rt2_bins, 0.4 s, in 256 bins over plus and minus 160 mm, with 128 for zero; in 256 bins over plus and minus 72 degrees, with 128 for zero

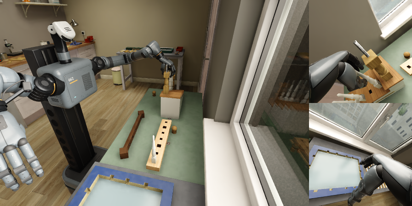R 471 -546 383, 0 0 -100, 91 -42 0, 96, tips 17 -13 122, 29 106 123, 6 107 125, -18 107 121. L 590 356 310, 3 2 -100, -100 -9 -4, 30, tips 17 -23 123, 26 -69 125, 6 -70 124, -13 -41 65. Base. Camera 872 -682 703, -30 81 -50, 94 34 -2

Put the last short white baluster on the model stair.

0 128 128 128 128 128 128 0 128 128 128 128 128 128 128 128 128 128 128 128 153 122 174 128 128 128 179 128 128 128 128 128 128 128 128 128 128 128 128 128 128 128
